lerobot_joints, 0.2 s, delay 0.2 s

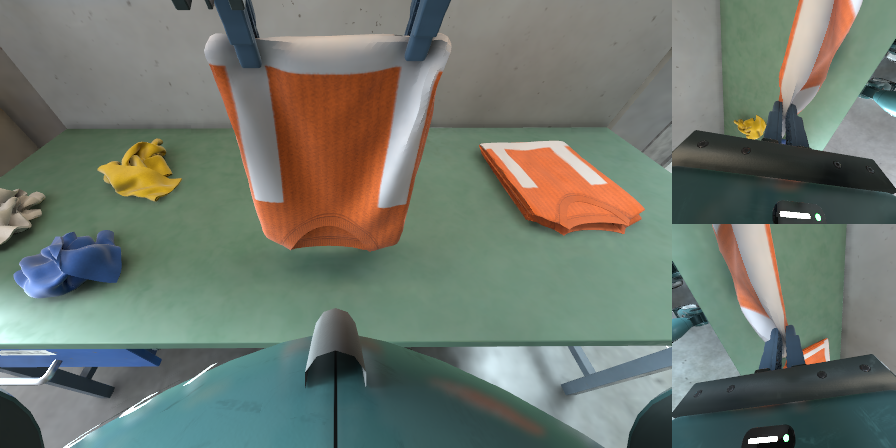R joints 148 28 -107 103 117 -82 -22, 419 -81 1211, 44 1 -90, 90 2 44, 8. L joints 131 30 -87 104 105 -98 -13, 415 87 1205, 44 2 -90, -90 -2 -44, 7. Torso joints 356. Base. Head 0 48. Camera 108 0 1282, 67 0 -74, 0 -100 0
{"right_j1.pos": 147.8, "right_j2.pos": 27.9, "right_j3.pos": -107.0, "right_j4.pos": 103.0, "right_j5.pos": 117.1, "right_j6.pos": -82.5, "right_j7.pos": -22.0, "right_grip.pos": 7, "left_j1.pos": 131.1, "left_j2.pos": 29.9, "left_j3.pos": -87.1, "left_j4.pos": 104.2, "left_j5.pos": 105.3, "left_j6.pos": -97.8, "left_j7.pos": -13.1, "left_grip.pos": 6, "t1.pos": 356.0, "forward.pos": 0.0, "left.pos": 0.0, "turn_left.pos": 0.0, "pan.pos": -0.1, "tilt.pos": 48.0}

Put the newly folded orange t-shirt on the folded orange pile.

{"right_j1.pos": 147.7, "right_j2.pos": 27.9, "right_j3.pos": -107.0, "right_j4.pos": 103.0, "right_j5.pos": 117.1, "right_j6.pos": -82.5, "right_j7.pos": -22.1, "right_grip.pos": 7, "left_j1.pos": 131.1, "left_j2.pos": 29.9, "left_j3.pos": -87.1, "left_j4.pos": 104.1, "left_j5.pos": 105.3, "left_j6.pos": -97.8, "left_j7.pos": -13.2, "left_grip.pos": 5, "t1.pos": 356.0, "forward.pos": 8.4, "left.pos": -63.6, "turn_left.pos": 0.1, "pan.pos": -0.1, "tilt.pos": 48.0}
